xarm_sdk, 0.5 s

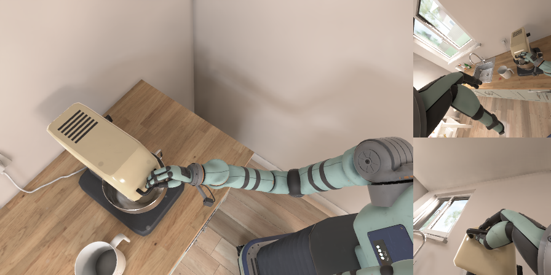R 587 -300 306, 96 22 -18, 23 -23 95, 0, tips 12 39 102, 17 46 104, 3 38 102. L 281 -37 650, 0 0 -100, -100 0 0, 81, tips 13 10 103, 18 -89 104, 3 -89 105. Camera 494 -75 1007, -10 -44 -89, -99 16 3
right.set_servo_cartesian([587.3, -300.3, 306.2, 100.7, -15.7, 100.0])
right.set_gripper_position(0)
right.move_thumb(12.3, 39.1, 101.6)
right.move_index(16.8, 45.6, 104.1)
right.move_middle(3.3, 37.5, 101.8)
left.set_servo_cartesian([281.1, -37.1, 649.6, 179.8, 0.1, -89.9])
left.set_gripper_position(850)
left.move_thumb(12.7, 10.3, 103.3)
left.move_index(17.8, -89.0, 104.3)
left.move_middle(3.4, -89.5, 105.3)

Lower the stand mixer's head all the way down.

right.set_servo_cartesian([578.7, -293.0, 278.4, 100.1, -14.6, 100.4])
right.move_thumb(16.0, 61.2, 89.3)
right.move_index(16.4, 24.9, 92.9)
right.move_middle(4.1, 33.5, 99.4)
left.set_servo_cartesian([279.5, -34.4, 649.8, 179.9, -0.1, -89.9])
